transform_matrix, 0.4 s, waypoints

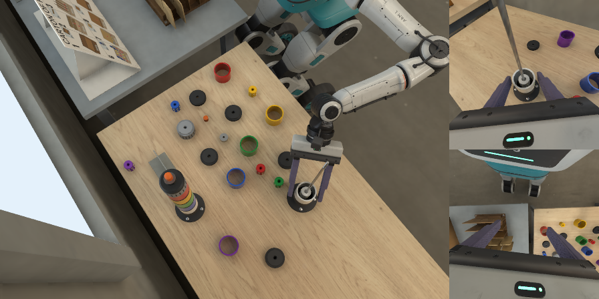R 300 53 298, 0 0 -100, 0 100 0, 128. L 371 691 73, 41 58 -70, 81 -58 0, 72. Base. Camera 632 824 1132, -10 -31 -94, -91 41 -4
right matrix: -1.000 0.000 0.000 0.300 0.000 1.000 0.000 0.053 0.000 0.000 -1.000 0.298; gripper: 0.128
left matrix: 0.412 0.813 0.411 0.371 0.571 -0.582 0.579 0.691 0.710 -0.004 -0.704 0.073; gripper: 0.072
base: 0.000 0.000 0.000

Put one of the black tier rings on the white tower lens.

left matrix: 0.413 0.813 0.411 0.365 0.572 -0.582 0.578 0.684 0.709 -0.004 -0.705 0.075; gripper: 0.074
